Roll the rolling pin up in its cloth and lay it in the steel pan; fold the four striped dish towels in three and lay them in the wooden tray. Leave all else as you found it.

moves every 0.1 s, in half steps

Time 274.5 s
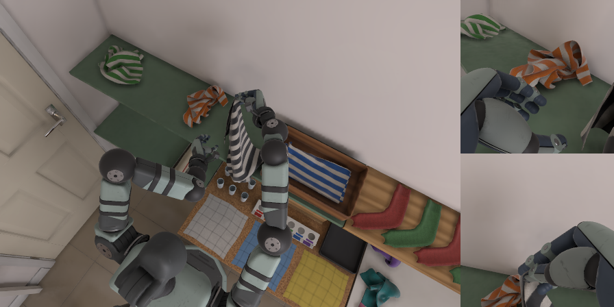C565 R518670377424550543549500587000t510540604i518539604m503544608r489538602e544678271 L499725364560557556568500427037t513485605i517436606m504435605r489435602e439664312

hold
hold
hold
hold
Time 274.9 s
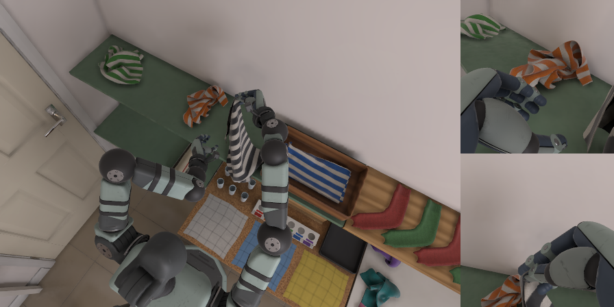C565 R518670377424550543549500587000t510540604i518539604m503544608r489538602e544678271 L499725364560557556568500427037t513485605i517436606m504435605r489435602e439664312

hold
hold
hold
hold
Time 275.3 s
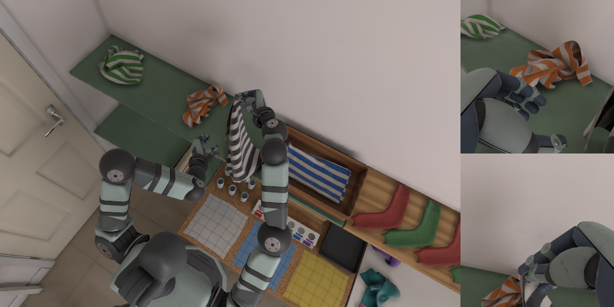C565 R519670377424550543549500587000t510540604i518539604m503544608r489538602e544678271 L499725364560557556568500427037t513485605i517436606m504435605r489435602e439664312

hold
hold
hold
hold
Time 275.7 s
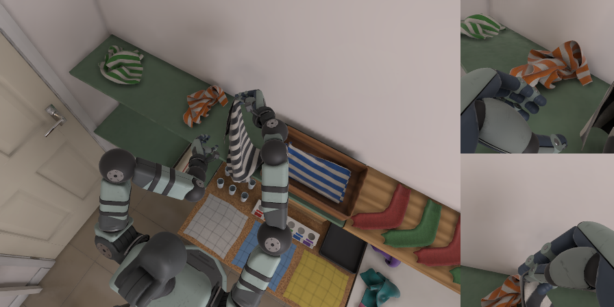C565 R518670377424550543549500587000t510540604i518539604m503544608r489538602e544678271 L499725364560557556568500427037t513485605i517436606m504435605r489435602e439664312

hold
hold
hold
hold
hold
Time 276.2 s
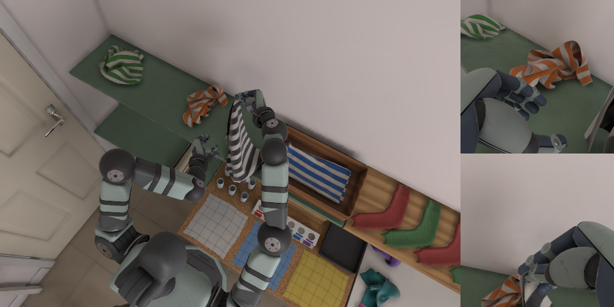C565 R518670377424550543549500587000t510540604i518539604m503544608r489538602e544678271 L499725364560557556568500427037t513485605i517436606m504435605r489435602e439664312

hold
hold
hold
hold
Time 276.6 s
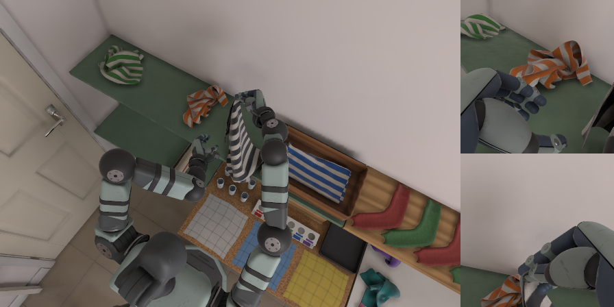C565 R518670377424550543549500587000t510540604i518539604m503544608r489538602e544678271 L499725364560557556568500427037t513485605i517436606m504435605r489435602e439664312

hold
hold
hold
hold
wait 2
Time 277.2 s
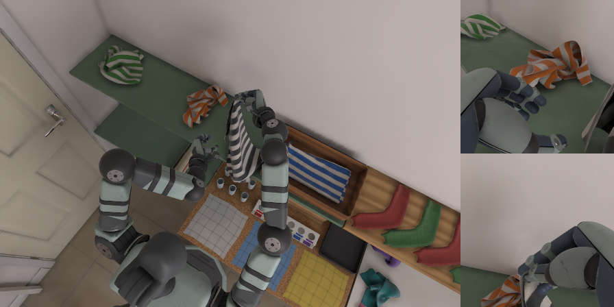C565 R518670377424550543549500587000t510540604i518539604m503544608r489538602e544678271 L499725364560557556568500427037t513485605i517436606m504435605r489435602e439664312

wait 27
L499500497t500499500i500501500
L509504500500498500500t500495500i500505500m500504500r500504500
L519508503500496500500m500505500r500505500e532502492
L522512505500496500500m500505500e539502487
